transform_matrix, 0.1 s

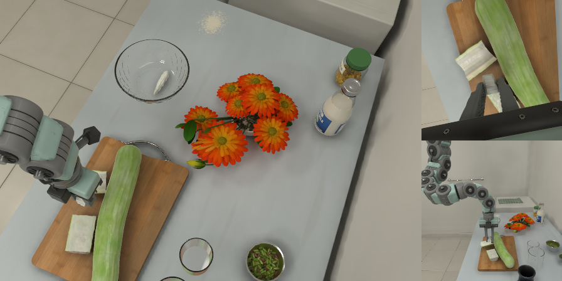R 380 -112 920, 0 0 -100, 100 0 0, 25. Camera 698 -276 1792, -12 41 -90, 92 38 5
matrix: -0.004 1.000 -0.003 0.380 1.000 0.004 -0.002 -0.112 -0.002 -0.003 -1.000 0.920; gripper: 0.025

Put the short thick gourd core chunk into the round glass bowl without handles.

matrix: -0.004 1.000 -0.003 0.379 1.000 0.004 -0.002 -0.100 -0.002 -0.003 -1.000 0.931; gripper: 0.020
